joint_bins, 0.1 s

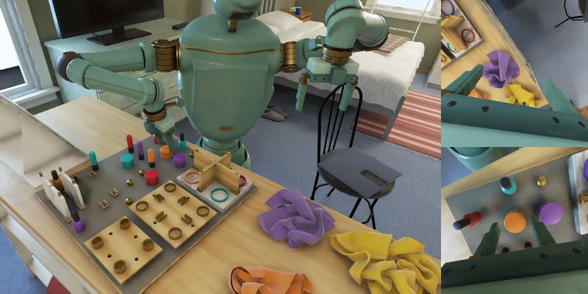R joints 109 68 -97 134 -110 98 -95, 371 -238 62, -13 16 -98, 77 64 0, 56. L joints 138 33 -99 83 163 -129 97, 542 188 294, 0 0 -100, 0 100 0, 110. Torso joints 200. Camera 1190 -162 634, -81 11 -58, 10 99 5

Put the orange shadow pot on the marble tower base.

123 128 126 128 124 123 130 130 128 128 128 128 128 128 128 255 128
